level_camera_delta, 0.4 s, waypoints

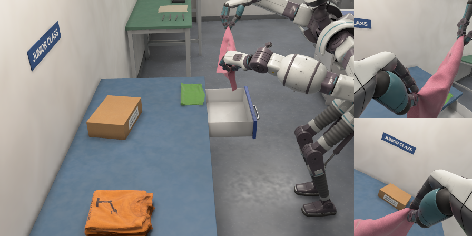R 232 603 1914, -31 93 -17, -95 -32 2, 0, tips 21 50 154, 25 65 155, 7 60 154. L 232 740 1712, -1 73 68, 90 31 -31, 0, tips 21 -50 150, 29 -70 153, 6 -70 153. Base. Camera 1892, -2 51 86, 100 4 0

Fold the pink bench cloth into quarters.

Rt504529488i503480491m500493496 L500500500500500500545t501525502i500479501m500480502 B500500500
